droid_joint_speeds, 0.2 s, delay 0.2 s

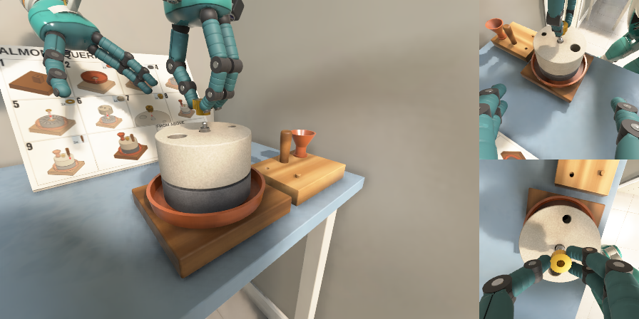R joints 117 21 -71 73 96 -94 -165, 477 104 978, 0 0 -100, -46 -89 0, 18, tips 0 -18 145, 12 17 146, -12 17 146. L joints 70 63 -21 75 -67 105 -165, 519 267 994, -17 -65 -74, -97 26 -1, 126, tips 0 76 146, 12 -74 147, -12 -75 146. Torso joints 432. Base. Head 8 22. Camera 195 13 1005, 92 13 -37, 14 -99 0

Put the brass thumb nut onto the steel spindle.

[-0.02, -0.04, -0.02, -0.04, -0.01, -0.02, -0.14, 0.97, 0.000, 0.000, 0.000, 0.000, 0.000, 0.000, 0.000, 0.000, 0.000, 0.00, 0.00, 0.00, 0.01, 0.00, 0.00, 0.00, 0.00, 0.000, 0.000, 0.000, 0.000, 0.000, 0.000, 0.000, 0.000, 0.000, 0.000, 0.000, 0.000, 0.00, 0.00, 0.00]
